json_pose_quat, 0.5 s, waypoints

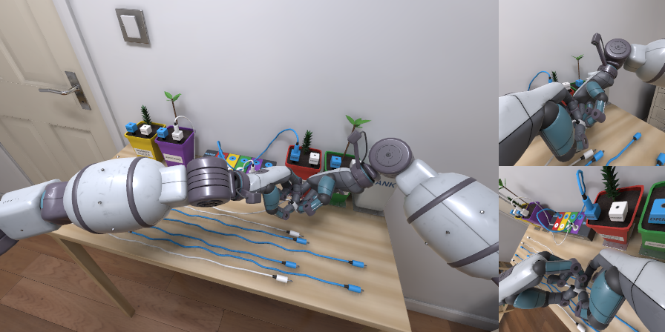R 732 -57 107, -72 55 -43, 67 38 -63, 1, tips 23 42 133, 29 70 136, 9 56 78. L 738 -50 116, 4 -57 -82, -93 28 -24, 0, tips 23 -45 133, 27 -73 134, 9 -55 82. Base. Camera 334 -27 578, 74 18 -65, 25 -97 2
{"right": {"position": [0.732, -0.057, 0.107], "rotation": [0.533, -0.555, -0.638, 0.032], "gripper": 0.001, "thumb": [0.023, 0.042, 0.133], "index": [0.029, 0.070, 0.136], "middle": [0.009, 0.056, 0.078]}, "left": {"position": [0.738, -0.050, 0.116], "rotation": [0.153, 0.543, -0.784, 0.257], "gripper": 0.000, "thumb": [0.023, -0.045, 0.133], "index": [0.027, -0.073, 0.134], "middle": [0.009, -0.055, 0.082]}, "base": [0.000, 0.000, 0.000]}

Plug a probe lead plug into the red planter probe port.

{"right": {"position": [0.735, -0.076, 0.097], "rotation": [0.532, -0.555, -0.639, 0.033], "gripper": 0.015, "thumb": [0.024, 0.032, 0.134], "index": [0.028, 0.083, 0.136], "middle": [0.009, 0.055, 0.085]}, "left": {"position": [0.737, -0.052, 0.115], "rotation": [0.153, 0.543, -0.785, 0.257], "thumb": [0.027, -0.067, 0.120], "index": [0.031, -0.053, 0.122], "middle": [0.009, -0.055, 0.079]}}
